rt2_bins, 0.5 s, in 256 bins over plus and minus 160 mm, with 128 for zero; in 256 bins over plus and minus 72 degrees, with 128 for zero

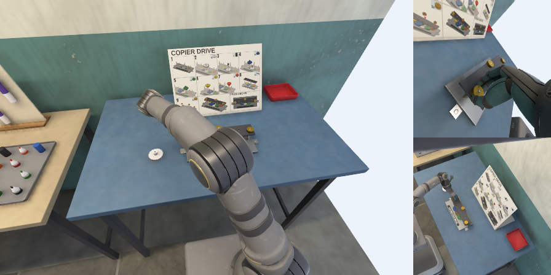R 502 132 73, 0 0 -100, 20 -98 0, 20, tips 13 23 104, 20 56 105, 5 56 104. Base. Head -9 47. Camera 19 147 574, 68 -11 -73, -16 -99 0

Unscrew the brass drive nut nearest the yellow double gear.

0 128 127 129 129 128 229 240 127 129 128 128 127 128 128 127 128 128 128 128 128 128
